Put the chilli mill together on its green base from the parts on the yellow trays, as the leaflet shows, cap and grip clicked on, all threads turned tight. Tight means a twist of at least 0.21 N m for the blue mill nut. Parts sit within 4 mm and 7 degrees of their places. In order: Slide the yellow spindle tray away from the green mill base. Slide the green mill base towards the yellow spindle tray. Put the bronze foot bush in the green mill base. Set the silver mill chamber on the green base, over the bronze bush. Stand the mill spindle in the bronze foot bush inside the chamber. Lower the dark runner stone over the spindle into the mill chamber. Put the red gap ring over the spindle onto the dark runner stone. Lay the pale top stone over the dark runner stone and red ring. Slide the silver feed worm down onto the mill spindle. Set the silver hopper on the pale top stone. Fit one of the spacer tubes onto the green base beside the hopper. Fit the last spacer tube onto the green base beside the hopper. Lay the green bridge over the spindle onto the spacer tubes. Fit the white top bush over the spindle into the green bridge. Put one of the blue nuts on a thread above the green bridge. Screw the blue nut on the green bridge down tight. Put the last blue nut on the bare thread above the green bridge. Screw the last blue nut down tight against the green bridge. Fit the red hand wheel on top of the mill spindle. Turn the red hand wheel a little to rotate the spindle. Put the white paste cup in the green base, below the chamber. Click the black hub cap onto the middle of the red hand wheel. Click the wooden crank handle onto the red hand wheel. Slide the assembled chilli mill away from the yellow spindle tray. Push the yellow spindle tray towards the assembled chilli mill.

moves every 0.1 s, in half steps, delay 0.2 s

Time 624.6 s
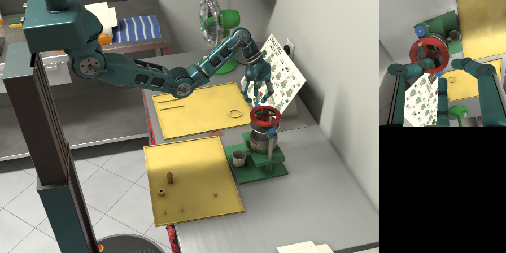C540 R547759585501600500418501558037t500473653i523513652m477513652e479736575

R413564471500518503500
R414562469499518502500
R415562472499518502500
R415564472499518502500
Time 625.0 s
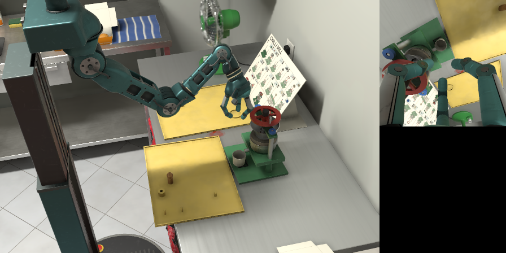C540 R530772578501600500426500568037t500473653i523513652m477513652e465752571

R413564474500518503500
R412562472500518503500
R413562474499518502500
R413562474499518502500
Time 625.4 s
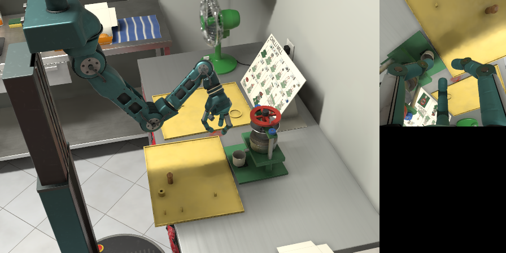C540 R512785573500600500436500577037t500473653i523513652m477513652e449764565

R413562474500518500500
R414562476500518500500
R414562476500518500500
R414562476500518503500
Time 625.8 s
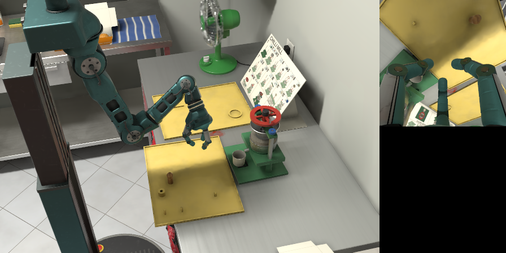C540 R494798567501600500446500584037t500473653i523513652m477513652e430771558

R414562476500518503500
R414562479499518502500
R420560481500518500500
R440552485500512500500
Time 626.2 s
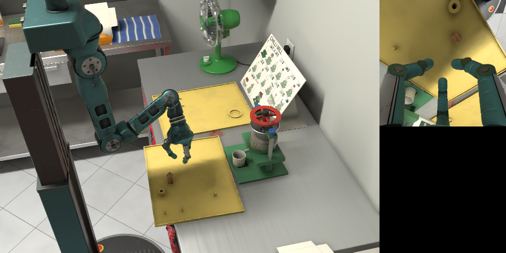C540 R476811563500600500458500591037t500473653i523513652m477513652e412773550

R464542491502508501500
R484526497
R496510499
hold
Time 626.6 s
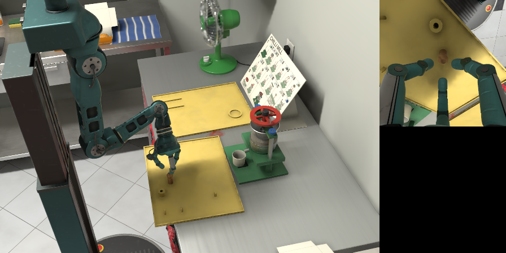C540 R467820561500600500464500593037t500473653i523513652m477513652e404772545

hold
hold
R502516501
R503532503
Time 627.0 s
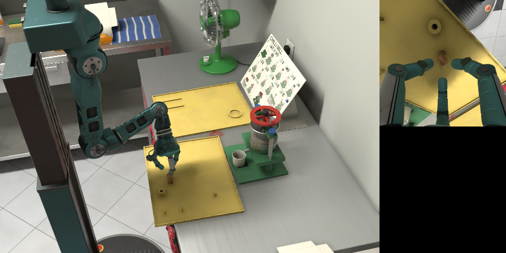C540 R467820561500600500464500593037t500473653i523513652m477513652e404772545

R503538503
R502534501
R500532500498500499500
R498530499
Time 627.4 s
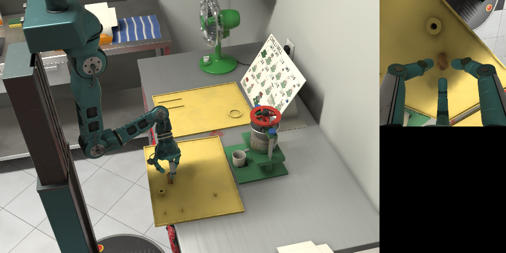C540 R467827561500600500464499593037t500473653i523513652m477513652e404772545

R500518500
R500506500
hold
R500500500t500503500i498499500m502499500
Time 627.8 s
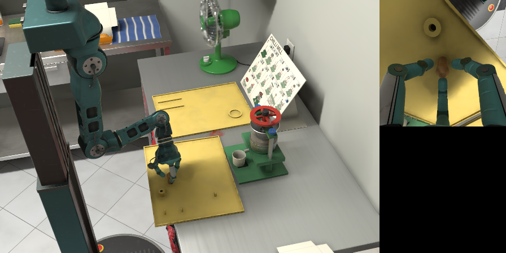C540 R467831561500600500464500593037t500473653i523513652m477513652e403772545

Rt500506500i496498500m504498500
hold
Rt500506500i496498500m504498500
Rt500506500i496498500m504498500
Rt500506500i496498500m504498500
Rt500506500i496498500m504498500
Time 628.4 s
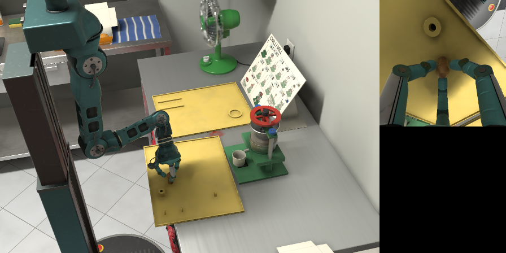C540 R467831561500600500464500593026t500480653i519511652m481511652e403772545

Rt500502499i498499499m501499499
Rt500505497i493496497m506496497
Rt500509495i488493494m512493494
Rt500511494i486492492m514492492
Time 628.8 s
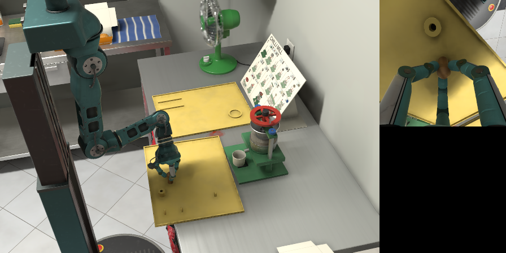C540 R467831561500600500464500593021t500483653i517510653m483510653e403772545

Rm513492493
Ri487493493
hold
hold
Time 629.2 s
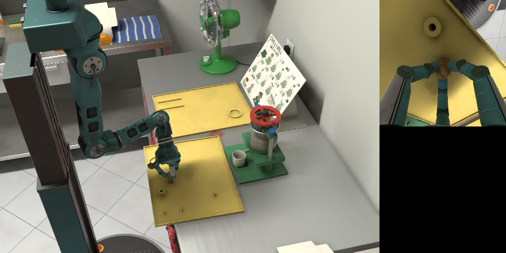C540 R467831561500600500464500593018t500484652i516509652m484509652e403772545

R500476500
R507452501
R531432507500496500500
R557428513500490500500
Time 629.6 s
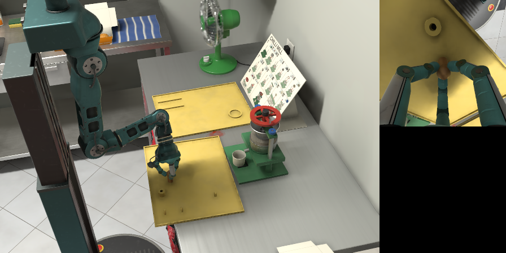C540 R468826561500600500464500593018t500484652i516509652m484509652e404772545

R577428516500488500500
R589434518499486502500
R591436517499486502500
R591436517500486500500
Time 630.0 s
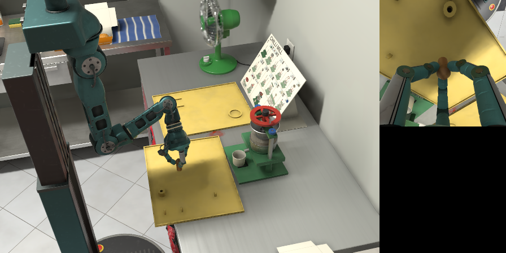C540 R482812564500600500457500590018t500484652i516509652m484509652e417773552

R589436518500486500500
R590436519500486500500
R590436519500486497500
R590436519500486497500
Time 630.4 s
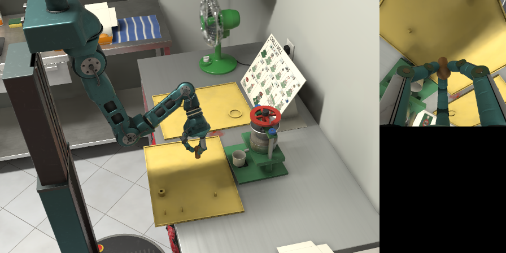C540 R500798568499600500448500585018t500484652i516509652m484509652e437769560

R590436519500488497500
R590436522500488500500
R590436522500486500500
R590436519500486500500
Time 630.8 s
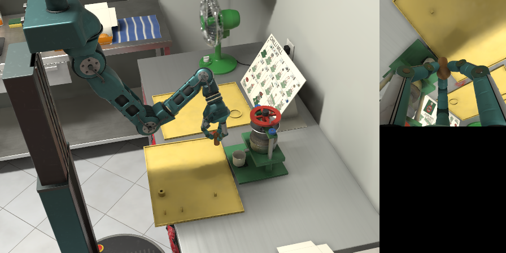C540 R519785572500600499440500580018t500484652i516509652m484509652e455760566

R589436518500486497500
R589436518501486498500
R589436521501486498500
R590436519501486498500
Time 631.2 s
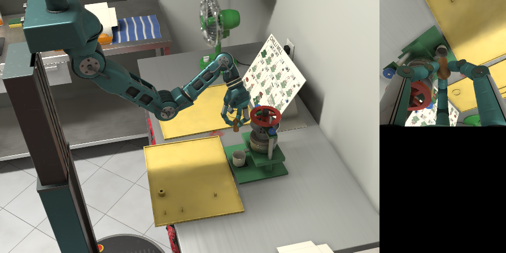C540 R538772576500600499432500574018t500484652i516509652m484509652e471747570

R590436519500486497500
R589438521500488497500
R582452520500488497500
R569474517501490498500
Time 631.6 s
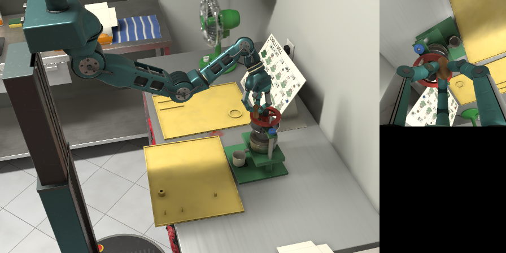C540 R556759580500600499425501567018t500484652i516509652m484509652e485727573

R541508510501492498500
R517532504
R502532501
R500512500
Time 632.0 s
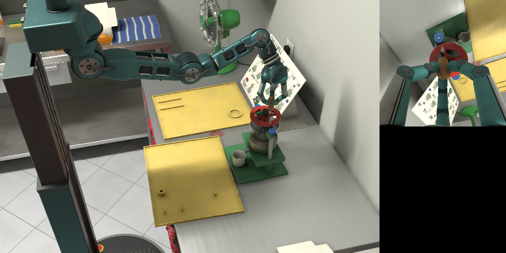C540 R566759582500600499422500562018t500484652i516509652m484509652e490715574

hold
hold
R500504487503500503500
R500508474508500506500
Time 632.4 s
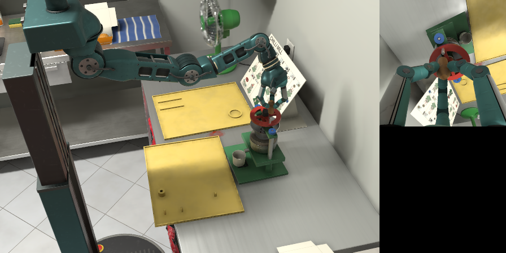C540 R566761582500600499422501562018t500484652i516509652m484509652e490716574

R499512473
R500514484505500504500
R499518494
R500516500
